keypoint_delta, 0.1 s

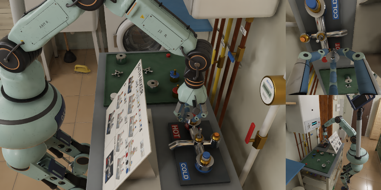R 156 676 649, -2 100 1, -86 -2 52, 30, tips 0 -24 146, 18 10 147, -21 12 146. Base. Camera 827, 0 66 75, 100 0 0

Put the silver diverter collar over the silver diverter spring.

R530493472489500506514500491t500510497i487492494m514492494 B500500500
